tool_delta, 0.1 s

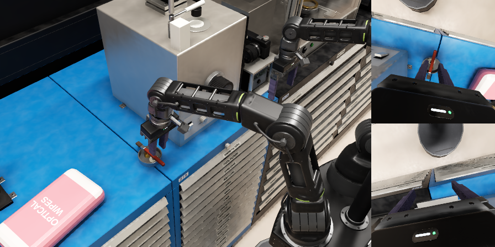R 357 929 1120, 0 100 0, -72 0 -70, 110. L -99 902 800, -12 98 13, -72 0 -69, 30. Camera 996, -1 70 71, 100 1 0

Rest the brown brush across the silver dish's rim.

R500500500500500500500 L518500472500501500500
